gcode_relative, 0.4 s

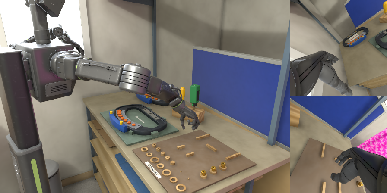R 498 -485 108, -1 0 -100, 73 -68 -1, 30, tips 13 18 104, 20 61 105, 5 61 105, -8 34 56, -18 33 50. L 383 400 368, 1 0 -100, -100 0 -1, 81, tips 13 10 103, 18 -89 104, 3 -90 105, -11 -90 102, -24 -88 86. Base. Camera -292 -1077 609, 62 71 -33, 75 -66 -2

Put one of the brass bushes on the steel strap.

T1 G91 G1 X-24.0 Y-93.5 Z-5.0 A0.1 B-0.6 C-6.6 S30.9
